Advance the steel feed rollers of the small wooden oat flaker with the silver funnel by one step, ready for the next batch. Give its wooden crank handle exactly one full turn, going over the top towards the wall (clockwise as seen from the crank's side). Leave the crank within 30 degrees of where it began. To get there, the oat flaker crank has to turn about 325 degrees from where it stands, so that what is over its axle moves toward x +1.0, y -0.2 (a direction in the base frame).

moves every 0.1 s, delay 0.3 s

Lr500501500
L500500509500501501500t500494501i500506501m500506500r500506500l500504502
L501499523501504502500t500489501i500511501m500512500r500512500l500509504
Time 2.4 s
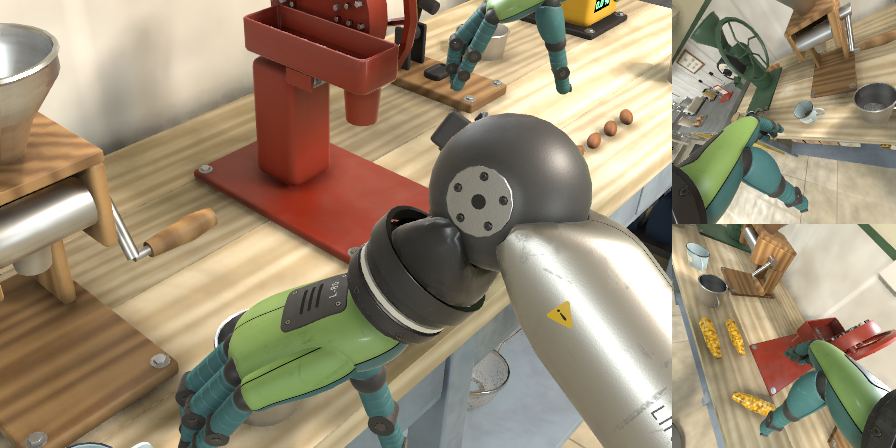C535 R548596453499600500401499513096t515488623i521606624m504606625r487607622l472604602e629532515 L493601333501600500599499488096t515512623i521394624m504394625r487393622l472396602e567595275

L500498536501506504500t500488501i500512501m500512500r500512500
L498498542502508506500t500487500i500512500m500512500r500512500
L496497547503510507500t500488500i500511500m500512500r500512500l501505503
L494497548503511507500t500488500i500511500m500512500r500512500l501510503
L492497548503512508500t500494500i500502500m500502500r500506500l501510503
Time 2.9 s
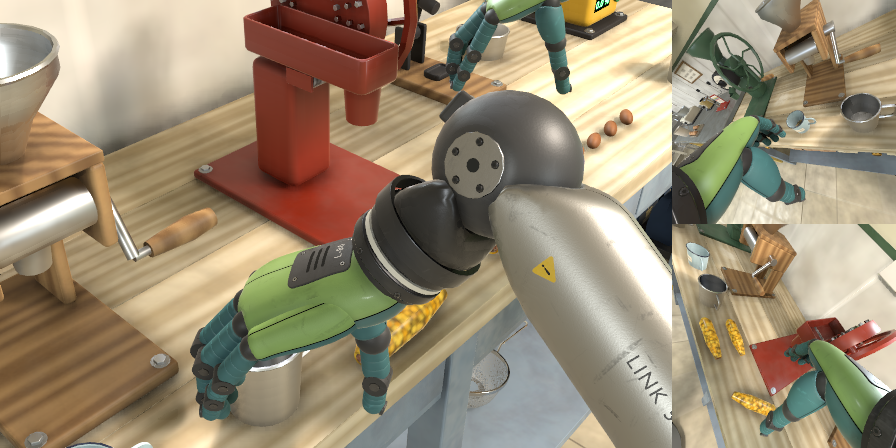C535 R548596453499600500401499513096t515488623i521606624m504606625r487607622l472604602e629532515 L493601344496600501598504482079t515500624i521407626m504406625r488406622l472404606e564591275

L491497548503513508500t501482498i500508499m500504499r500503500l500508501
L489497547504513509500t500498500i500502500m500503500r500501500
L487498547504513509500t500489499i500508500m500506500e479439516
L486500546504513509500t499507500i500499500m500501500e477443524
L485502546504512508500t500506500e476452531
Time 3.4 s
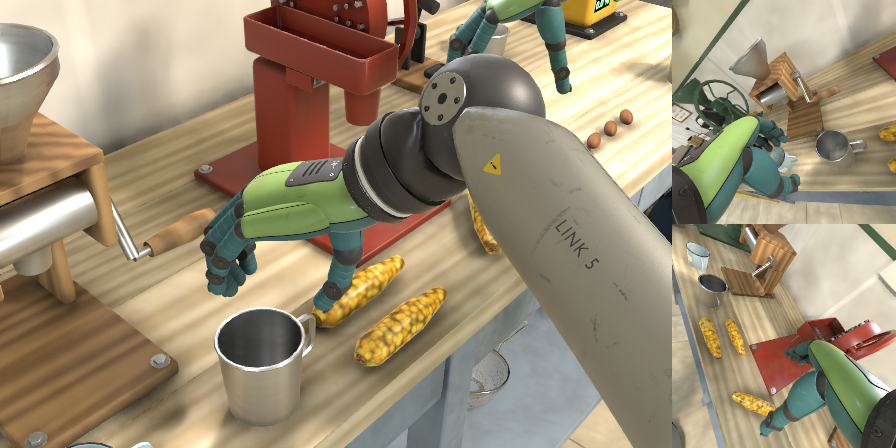C535 R548596453499600500401499513096t515488623i521606624m504606625r487607622l472604602e629532515 L489599370483598508590519461047t516481624i521420625m504417625r488418622l473416609e553571277

L483503546503512508500e475464535
L482505546503512508500
L480509543503510507500
L479513541503509506500
L478518537502506504500
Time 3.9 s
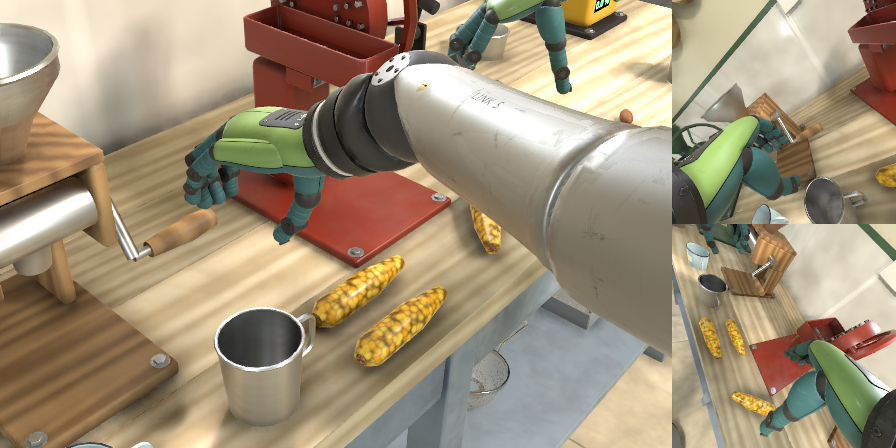C535 R548596453499600500401499513096t515488623i521606624m504606625r487607622l472604602e629532515 L480599396471594518575534443051t515486624i521420625m504420625r488419622l472417609e540542292

L479522531e479504536
L483523522e484503531
L486521513e489503523
L491515506e493504513
L496507502e497503505
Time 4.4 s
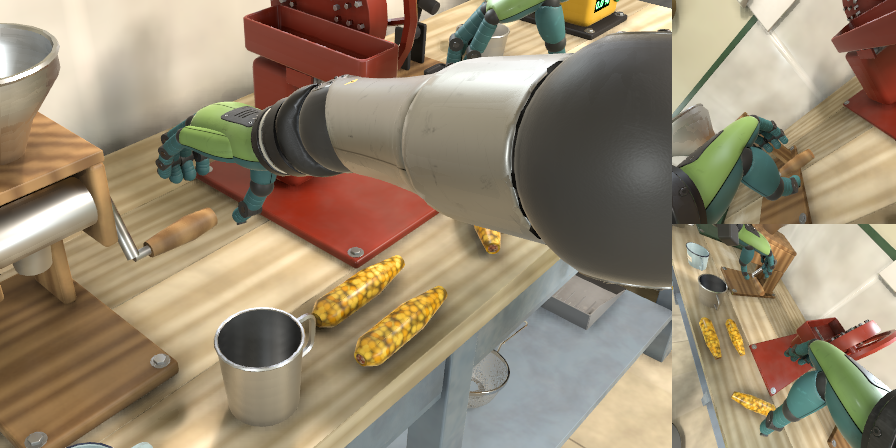C535 R548596453499600500401499513096t515488623i521606624m504606625r487607622l472604602e629532515 L470609416467591524566540437052t515487624i521420625m504420625r488419622l472417609e527540313

Le499501500
L500500500
hold
L504493496e504492496
L512483489e511481489
L522479480e517481477
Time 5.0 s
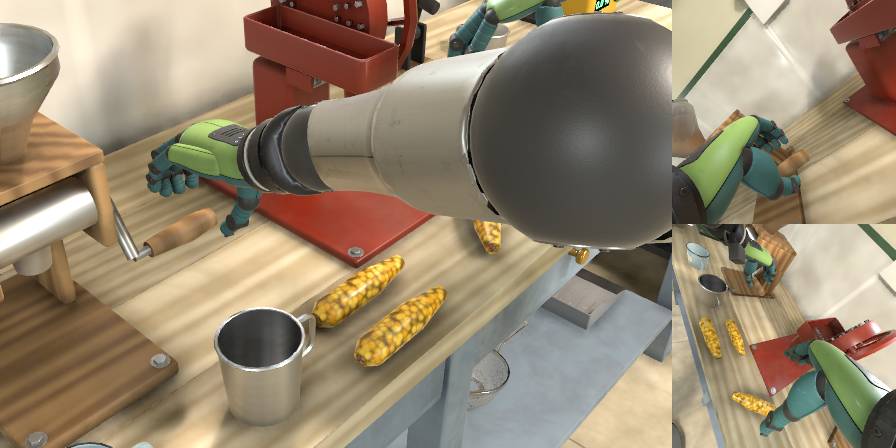C535 R548596453499600500401499513096t515488623i521606624m504606625r487607622l472604602e629532515 L467614418467591524566541437052t515487624i521420625m504420625r488419622l472417609e524541319

L530482472e522489465
L534487467e525498458
L537491465e528506455
L535495467e528512457
L531498470e528518460
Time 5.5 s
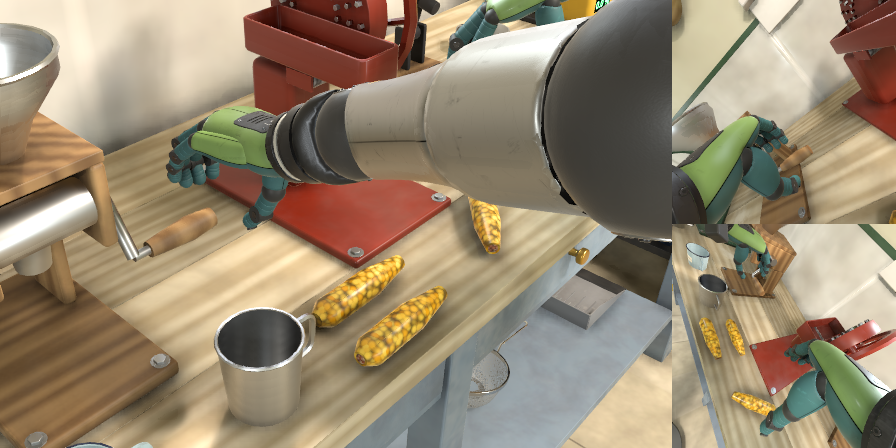C535 R548596453499600500401499513096t515488623i521606624m504606625r487607622l472604602e629532515 L475606410466591525566541437052t515487624i521420625m504420625r488419622l472417609e530534310

L527499473e527523464
L524500477e525520470
L522501482e522505480
L515501486e516491490
L507501492500500500500e509490496
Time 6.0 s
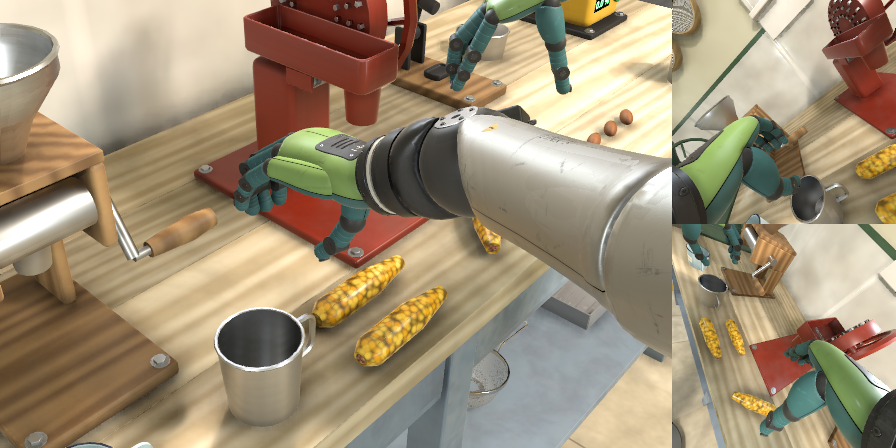C535 R548596453499600500401499513096t515488623i521606624m504606625r487607622l472604602e629532515 L492603393466591525566542437052t515487624i521420625m504420625r488419622l472417609e545543287

Le502495500
hold
hold
hold
L497499499500499500500
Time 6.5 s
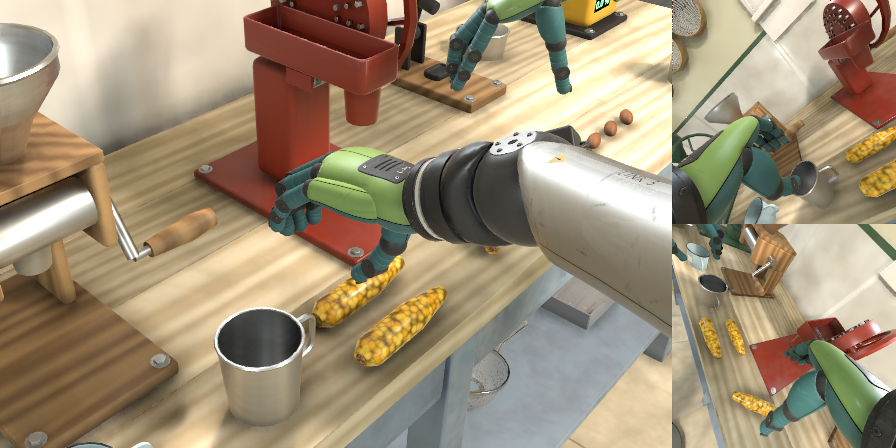C535 R548596453499600500401499513096t515488623i521606624m504606625r487607622l472604602e629532515 L499604387466591525566542437052t515487624i521420625m504420625r488419622l472417609e552543281

L491497497501497501500e501511496
L484496494502496502500e501521493
L479496493503494503500e500528493
L476497493503493503500e498534495
L474498495503493502500e496540498
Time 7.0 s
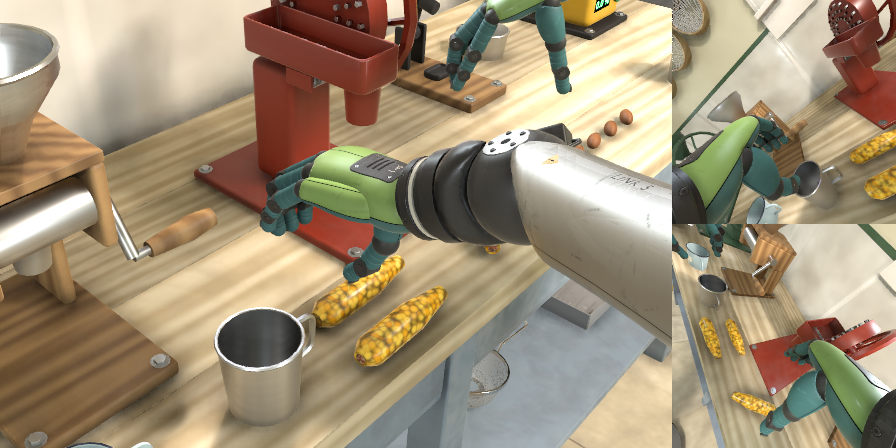C535 R548596453499600500401499513096t515488623i521606624m504606625r487607622l472604602e629532515 L496603386465590525567543439052t515487624i521420625m504420625r488419622l472417609e552544280

L473499499502493501500
L474501505502494500500e488549509
L477503512502497499500e485546516
L480502521501499499500e480544523
L484502529500501498500e477540530
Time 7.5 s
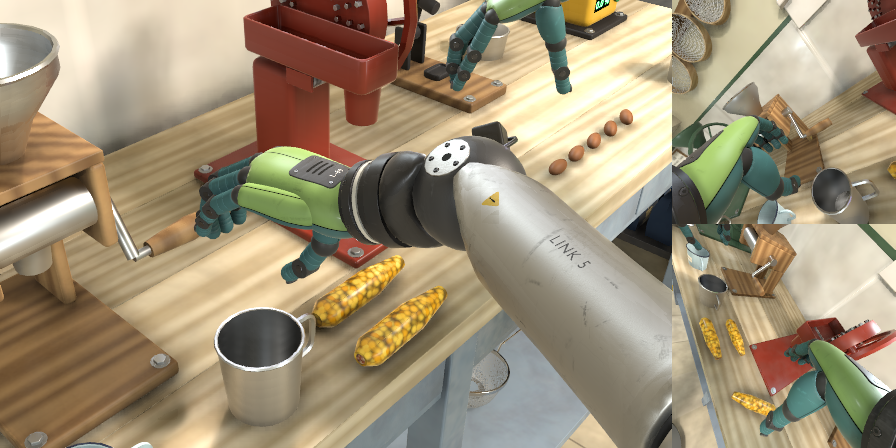C535 R548596453499600500401499513096t515488623i521606624m504606625r487607622l472604602e629532515 L483602384459588525573547450052t515487624i521420625m504420625r488419622l472417609e550564279

L488500536499504498500e475534535
L493497539498505499500e476526537
L497495540497506499500e477519537
L500493538497507500500
L502493534497507500500
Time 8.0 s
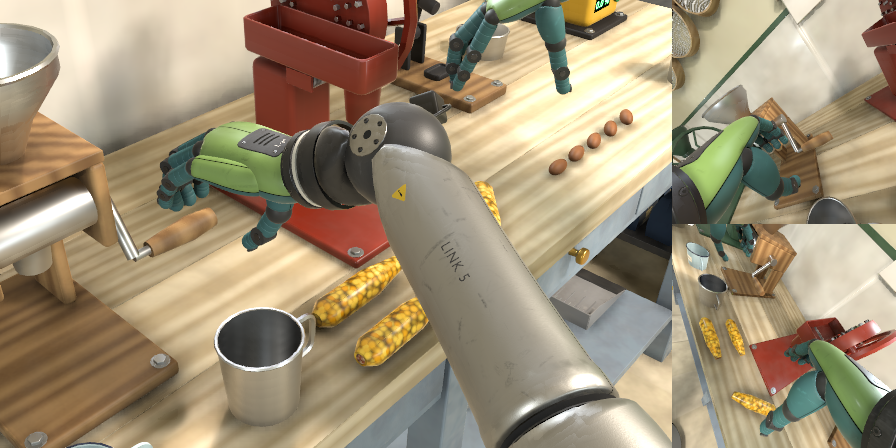C535 R548596453499600500401499513096t515488623i521606624m504606625r487607622l472604602e629532515 L474603399463589526573545449052t515487624i521420625m504420625r488419622l472417609e540586292

L502493526497505500500
L502494519498504501500
L502497509
L501499503
L500500500
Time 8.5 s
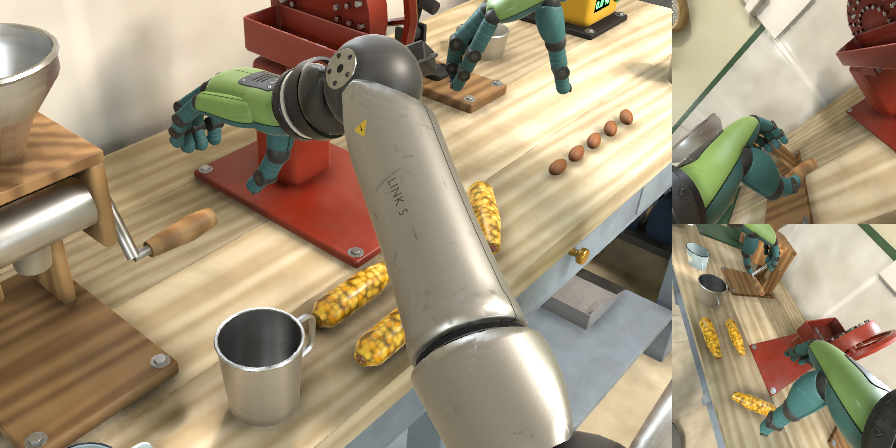C535 R548596453499600500401499513096t515488623i521606624m504606625r487607622l472604602e629532515 L475599417467591524567541438052t515487624i521420625m504420625r488419622l472417609e530593310

hold
hold
L493512501t500495500i500504500m500504500r500504500l500504500
L487525502i500505500r500505500l500505500
L482535503t500495500i500505500m500504500r500505500l500505500
L479540504t500497500i500501500m500500501r500503500l500503500e503511504
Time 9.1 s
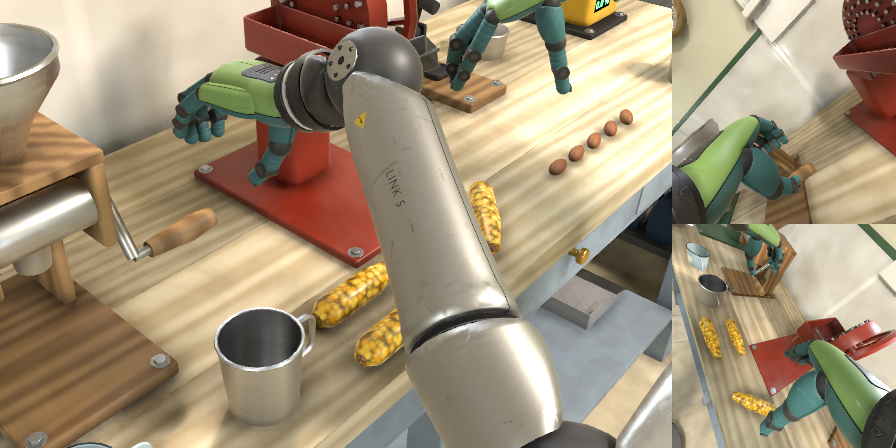C535 R548596453499600500401499513096t515488623i521606624m504606625r487607622l472604602e629532515 L475599418466591525566541437052t515487624i521420625m504420625r488419622l472417609e529593313

L480542506t501485498i500507499m500503500
L483540507t500499500i500501500m500501500
L487534508t500489498i500507499m500505499
L489528507t499507501i500497501m500501500
L492522506
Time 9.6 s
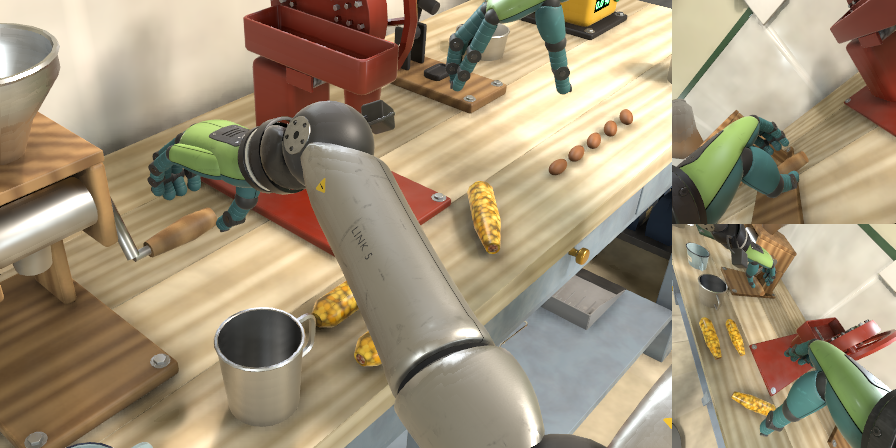C535 R548596453499600500401499513096t515488623i521606624m504606625r487607622l472604602e629532515 L466617420466591524566541437038t516478624i521426625m504424625r488425622l472423609e530599315

L494518505
L496511503
L497506502
L499503501
hold
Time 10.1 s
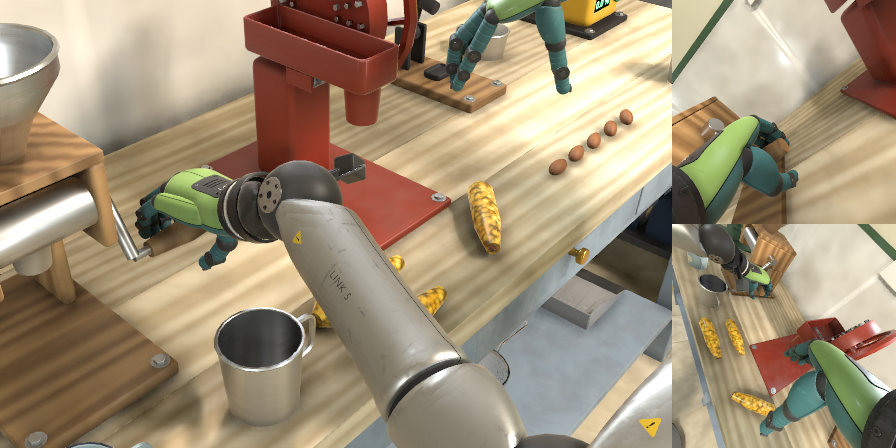C535 R548596453499600500401499513096t515488623i521606624m504606625r487607622l472604602e629532515 L461632424466591525566541437039t515480624i521426626m504426625r488425622l472423609e531605321

hold
hold
Lt500495500i500506500m500505500r500505500l500505500
hold
Lt500495500i500506500m500505500r500505500l500505500
Lt500496500i500506500m500505500r500505500l500505500
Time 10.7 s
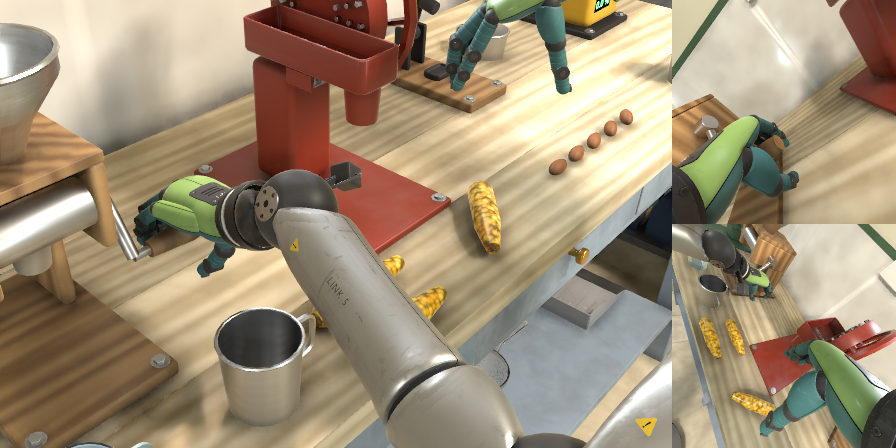C535 R548596453499600500401499513096t515488623i521606624m504606625r487607622l472604602e629532515 L460633424466591525566541437039t515481624i521426626m504426625r488425622l472423609e531606321

Lt500496500i500506500m500505500r500505500l500505500
Lt500496500i500507499m500505500r500505500l500505500
Lt500496500i500507499m500505500r500505500l500505500
Lt500496500i500506500m500505500r500505500l500505500
Lt500496500m500505500r500505500l500505500
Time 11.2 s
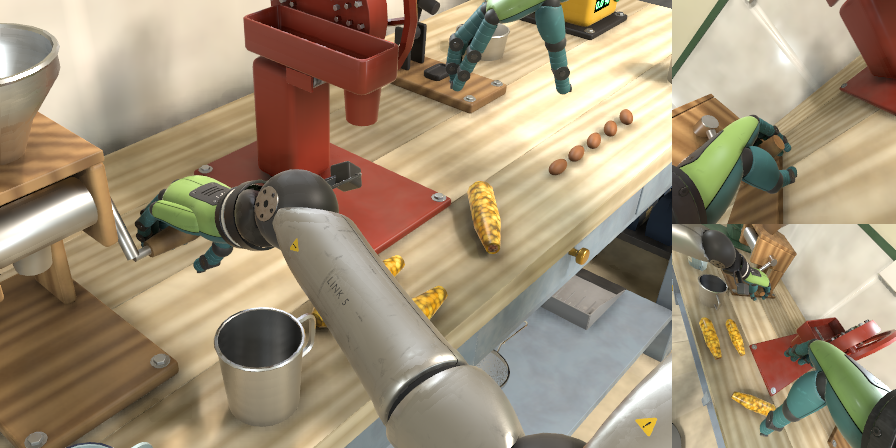C535 R548596453499600500401499513096t515488623i521606624m504606625r487607622l472604602e629532515 L460633424466591524566541437022t515473624i521436626m504435625r488434622l472432609e531606321

Lt500496500i500504500m500505500r500505500l500505500
Lt500496500i500506500m500505500r500505500l500505500
Lt500495500m500505500r500505500l500506500
Lt500495500i500504500m500505500r500505500l501506500
Lt500495500m500505500r500505500
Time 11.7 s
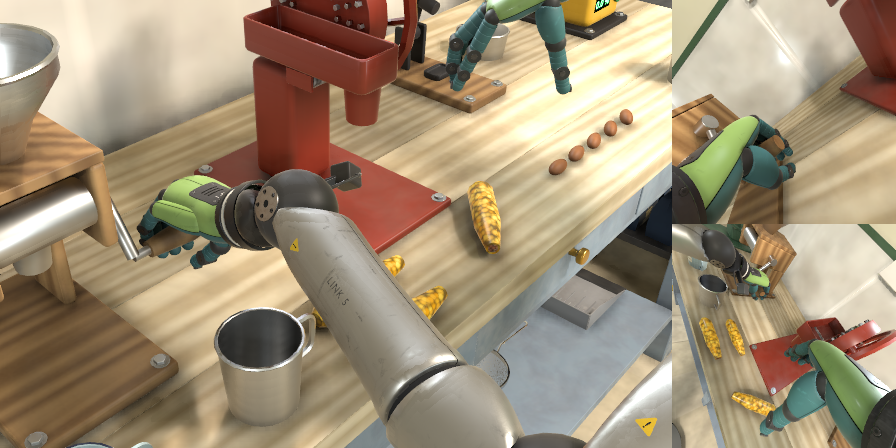C535 R548596453499600500401499513096t515488623i521606624m504606625r487607622l472604602e629532515 L460633424466591524566541437009t515467624i521444625m504443625r488441622l472440609e531606321

Lt500495500m500503500l501501500
Lt500495500
Lt500497498i500505498m500501499r500504500l500501500
Lt501486494i499511496m500504498r500505500
Lt503475487i498517492m500507496l500502499
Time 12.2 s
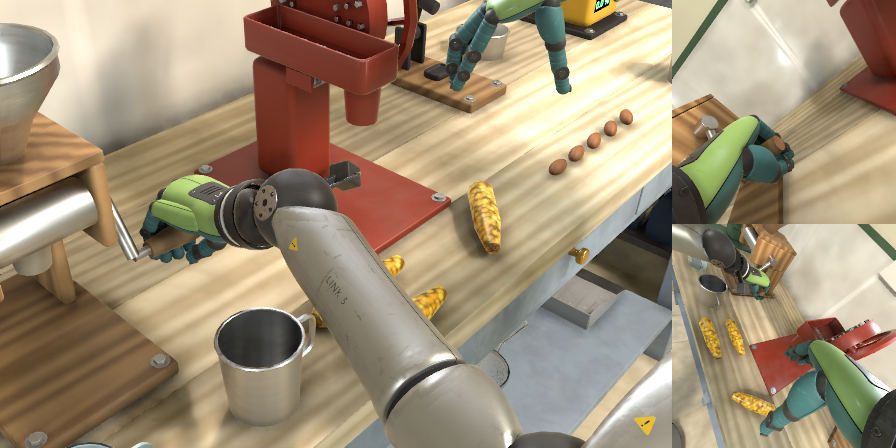C535 R548596453499600500401499513096t515488623i521606624m504606625r487607622l472604602e629532515 L460633425466591524566541437000t515460625i521448626m504450625r488448622l473446609e531606322

Lt502481492i498513495m500504498
L503498497t502492497i498508497m500502499
L507493493500500499500t501502501i499503499m501499501l500499500
L511485489499500499500t501502500
L515477487499500499500i501503499
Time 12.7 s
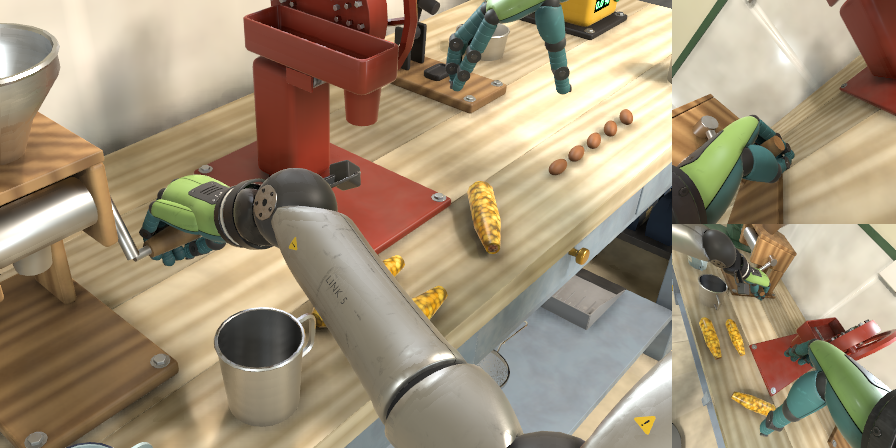C535 R548596453499600500401499513096t515488623i521606624m504606625r487607622l472604602e629532515 L460633425466591524566541437000t514455622i521449626m504451624r488453622l473447609e531606322

L515470486499500499500
L513464488499501499500
L509460492499501499500i499504499
L504460497t501493498i499507498m500502499
L497460503501500500500t503478491i498514494m500505497
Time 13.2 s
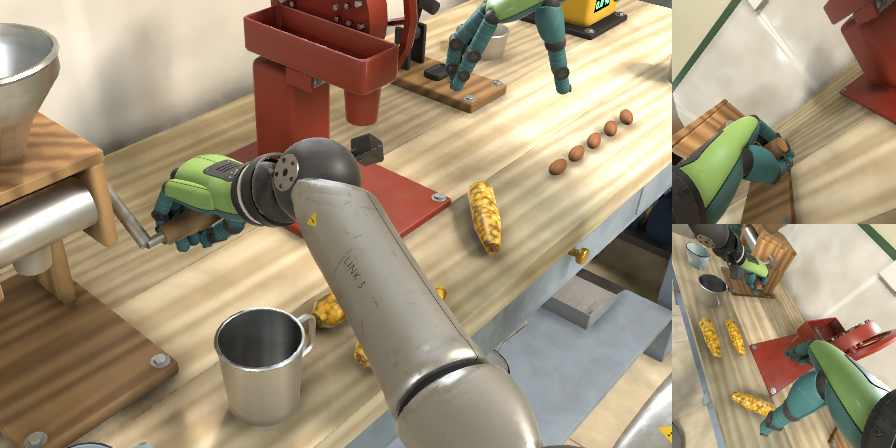C535 R548596453499600500401499513096t515488623i521606624m504606625r487607622l472604602e629532515 L466622419468592522567538436000t515459623i522448626m504451625r488454622l472445609e531601315

L489460510502500501500t505462481i497520491m500508495l500501500
L482463516502500502500t505461479i497516492e486488522
L478468521502500502500t506467482i497518490l500501500
L474472524502500502500t506469483i497520490m502508496
L471477527502500503500i497520490m502508496l500501500
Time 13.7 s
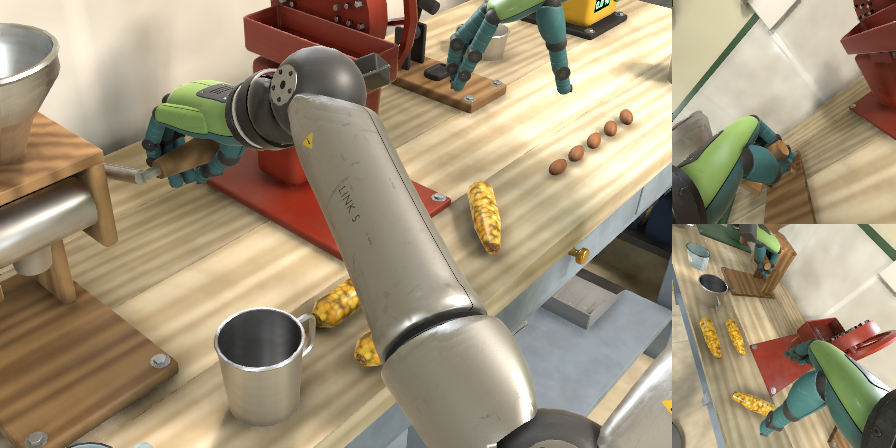C535 R548596452499600500401499513096t515488623i521606624m504606625r487607622l472604602e629532515 L465602419468592523566539436000t514456622i522452625m504453623r488454622l472446609e528594316

L469484529503500503500
L468489530503499504500l500501500
L469494529503499504500
L469500529503500504500t504477488i498518492m499507497
L471508527503500504500t502486492i499513494m498504498
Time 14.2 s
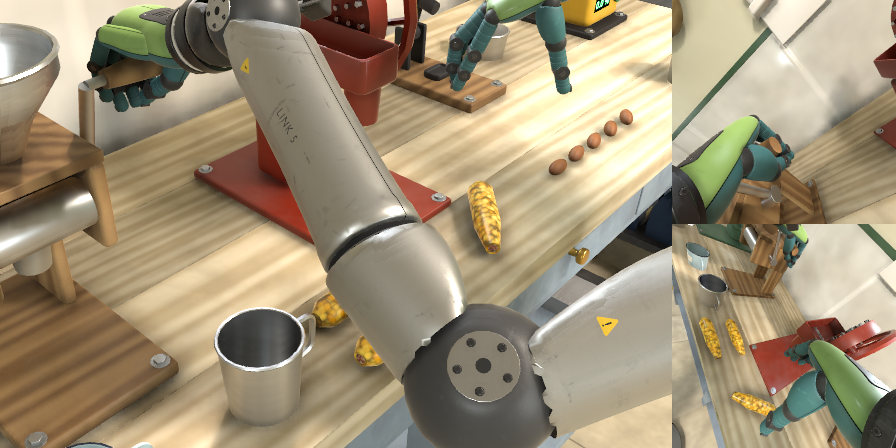C535 R548596453499600500401499513096t515488623i521606624m504606625r487607622l472604602e629532515 L450590433464589528564545438000t514454622i521450626m506451625r488454622l473447609e521590333

L474515525503499504500t501494496i500508497m498502499
L477521521503499503500t500503500i500502500m499499501
L480528518503500503500t500503500
L485534514
L489540510501500501500i500499500m500498500r500496500l500499500
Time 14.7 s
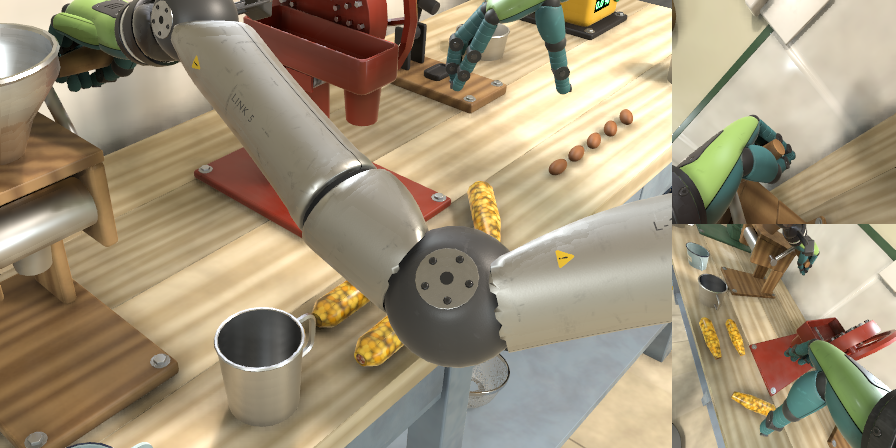C535 R548596453499600500401499513096t515488623i521606624m504606625r487607622l472604602e629532515 L435593448458585532561553441000t514455622i523451625m503452624r488454622l473448609e519589352

L494542504
L500545499e506516501
L505542495i500498501m501502500r500501500e506518493
L510542490499500499500i500497501m501501500r500499500
L516539485498500498500i500499500m501502499r500503500
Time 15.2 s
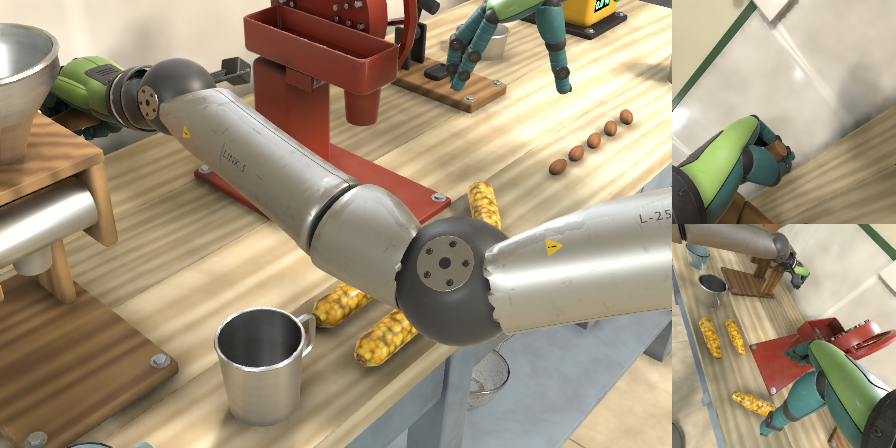C535 R548596453499600500401499513096t515488623i521606624m504606625r487607622l472604602e629532515 L429614454457583535560555442000t513459622i522452625m503449625r488450622l473447609e522594362

L521534480498500498500i500499500m500500499r500499500
L526527477497500497500
L528520474497500496500i501500500m500502500r500502500
L529512473497500496500
L528506473497500497500
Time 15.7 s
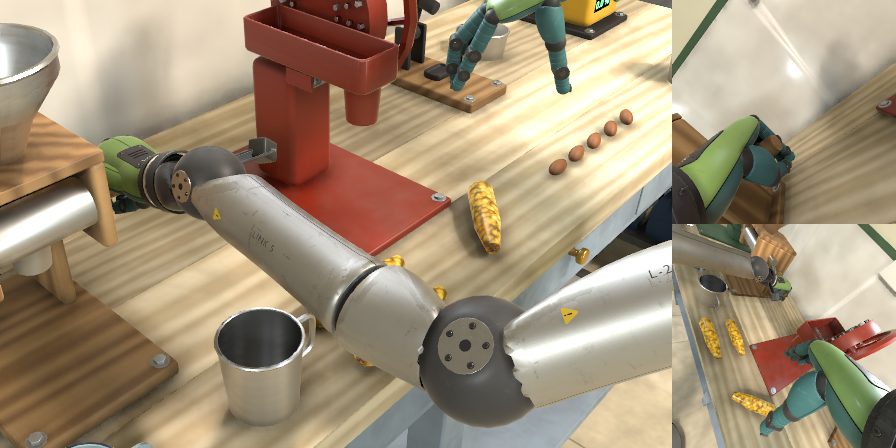C535 R548596453499600500401499513096t515488623i521606624m504606625r487607622l472604602e629532515 L437634446459585532561552441000t513459622i522452625m504450625r488451622l473447609e526606353

L525500478498500497500i500499500
L519498483498500498500t501498500
L511497490
L505498496
L502500499500501499500i500499500
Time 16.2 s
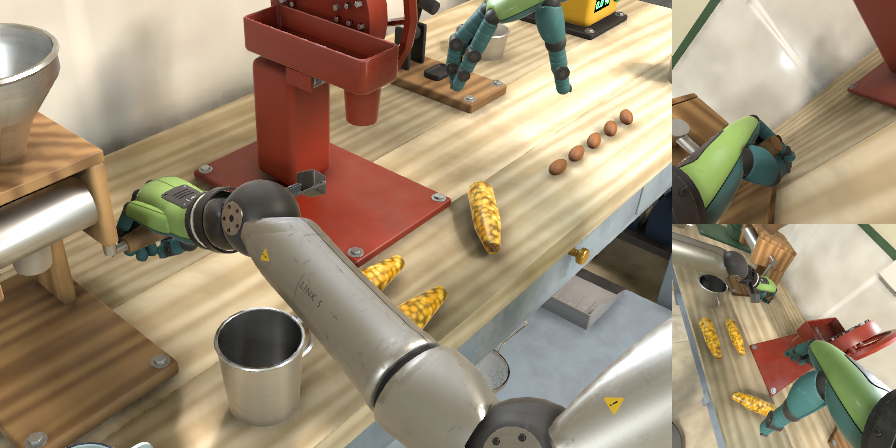C535 R548596453499600500401499513096t515488623i521606624m504606625r487607622l472604602e629532515 L451638433463589528565546439000t513460622i523453625m504451626r488453622l473447609e532613335

hold
L500500500500500500500
Lt501501500i500496501m500498500r499496501l499496501
Lt501516502i502482504m499486502r498481503l497486503
Lt501532502i503465504m499468502r499463502l500473502
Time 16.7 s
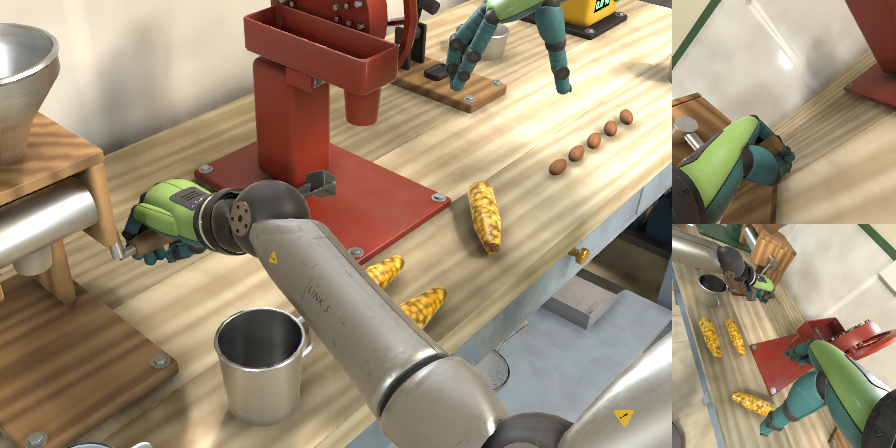C535 R548596453499600500401499513096t515488623i521606624m504606625r487607622l472604602e629532515 L453638431464589527565544438000t513460623i522453625m504451626r488453622l473447609e532613331

Lt501534500i502463502m501469500r500467500l500470499
Li500473499r502477497l500481498
Li498484497m501487498r502489497l501488497
Lt500503500i498494497r501495498
Li498494497
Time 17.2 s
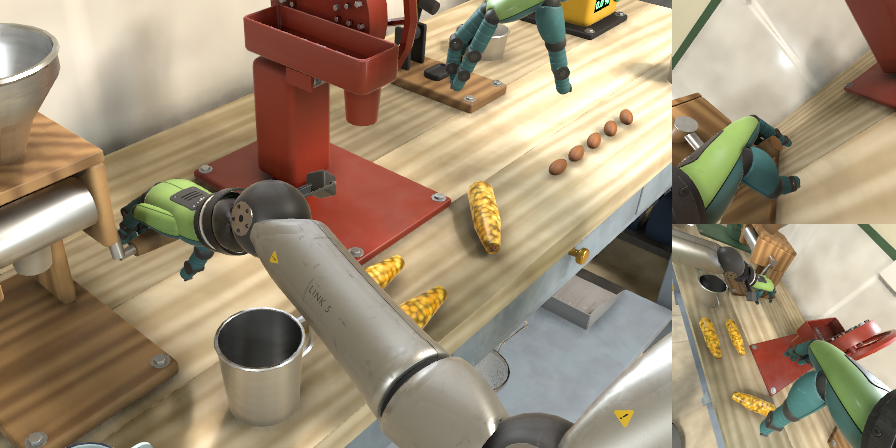C535 R548596453499600500401499513096t515488623i521606624m504606625r487607622l472604602e629532515 L453638431464589527565545438055t514491625i524422629m504420627r486417624l471417611e532613331

L500499500i499497498m500499499
Lt501499501
L501497499
L502496498t501499500
L503494498
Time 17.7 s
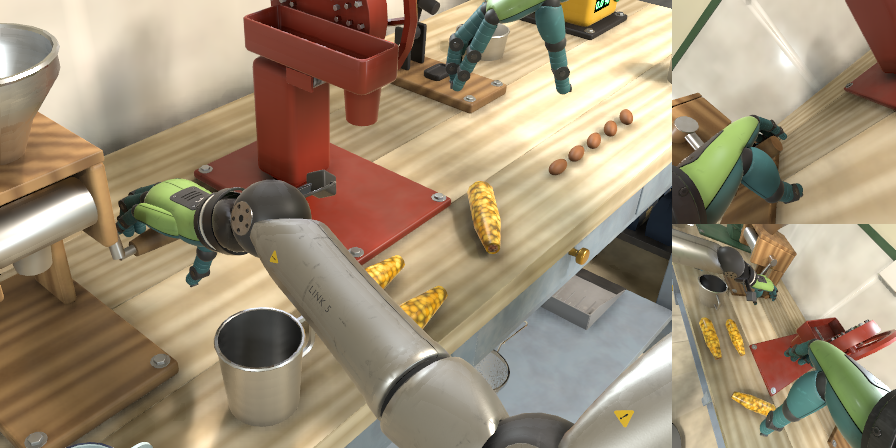C535 R548596453499600500401499513096t515488623i521606624m504606625r487607622l472604602e629532515 L453638431464589527565545438071t514497624i521410626m504411625r488410621l472409609e532613331

L503492498e498494495
L504490497
L504488496
L506486496
L507483495
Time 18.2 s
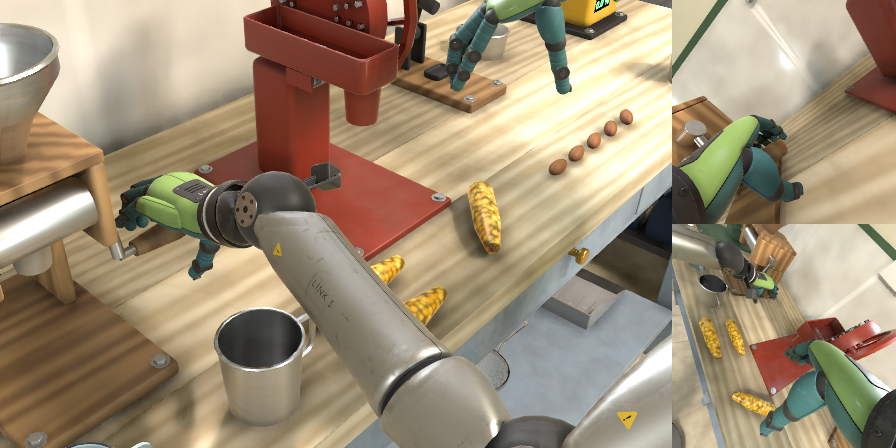C535 R548596453499600500401499513096t515488623i521606624m504606625r487607622l472604602e629532515 L454635430464589527565545438070t515496624i521410626m504411625r488410621l472409609e532612330

L509480494
L512474493
L517469491
L523465489
L526464489
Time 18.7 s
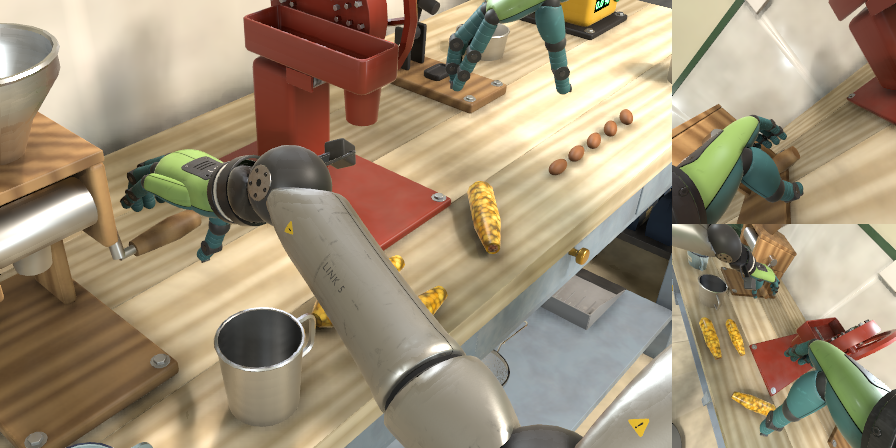C535 R548596453499600500401499513096t515488623i521606624m504606625r487607622l472604602e629532515 L458625427464589527565545438070t515496624i521410626m504411625r488410621l472409609e532609325

L527465489
L524470490
L519475492
L513482494
L509488497
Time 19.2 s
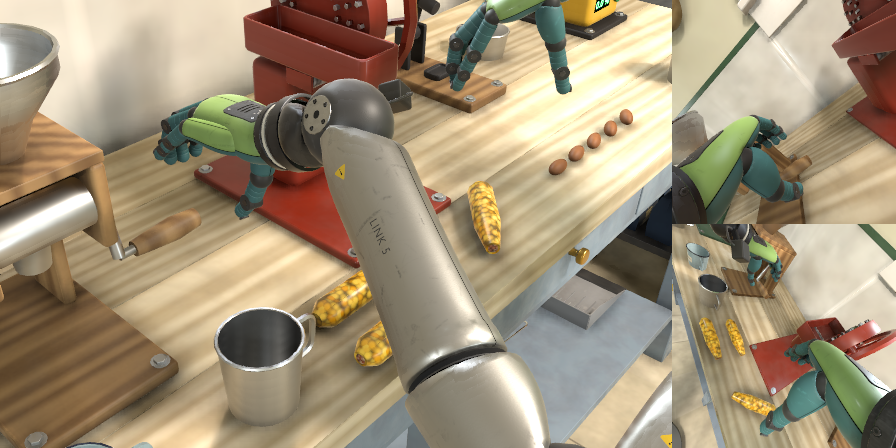C535 R548596453499600500401499513096t515488623i521606624m504606625r487607622l472604602e629532515 L471607421464589527565545438070t515496624i521410626m504411625r488410621l472409609e531603317

L505493498
hold
L500500500
hold
hold
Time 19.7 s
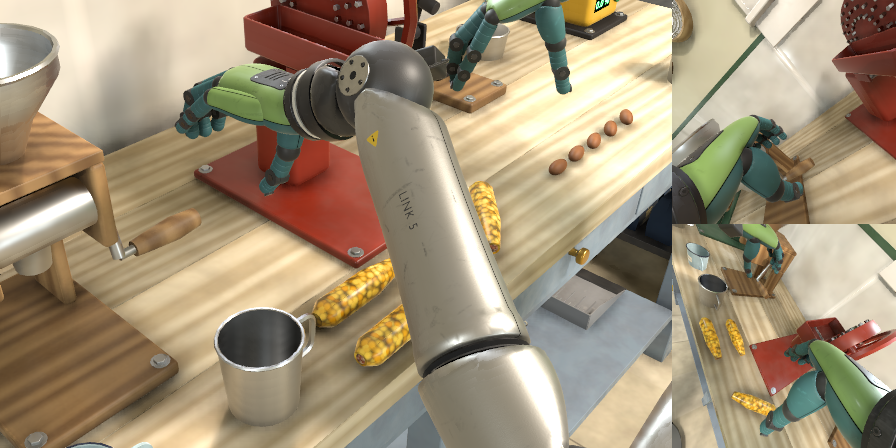C535 R548596453499600500401499513096t515488623i521606624m504606625r487607622l472604602e629532515 L477599418464589527565545438070t515496624i521410626m504411625r488410621l472409609e531600314

hold
hold
hold
hold
hold
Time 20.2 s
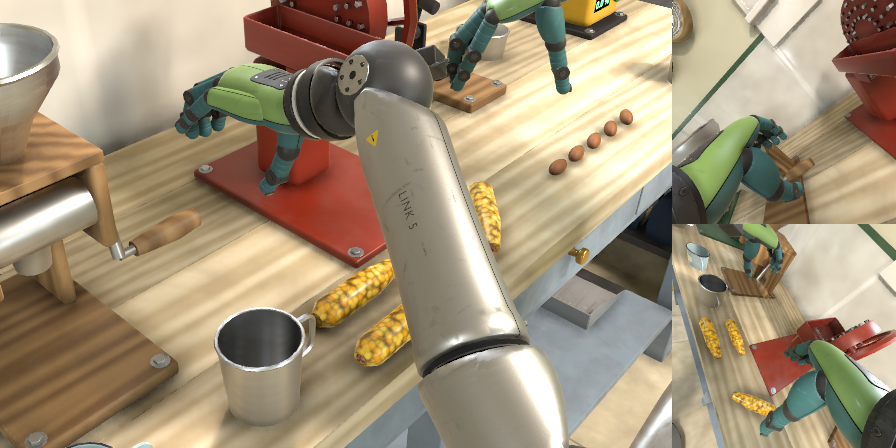C535 R548596453499600500401499513096t515488623i521606624m504606625r487607622l472604602e629532515 L477599418464589527565545438070t515496624i521410626m504411625r488410621l472409609e531600314

hold
hold
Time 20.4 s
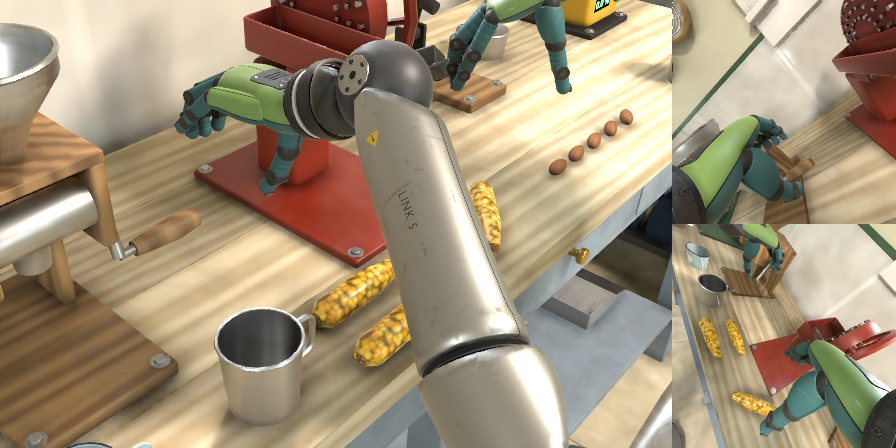C535 R548596453499600500401499513096t515488623i521606624m504606625r487607622l472604602e629532515 L477599419464589527565545438070t515496624i521410626m504411625r488410621l472409609e531600314

hold
hold
hold
hold
hold
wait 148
done
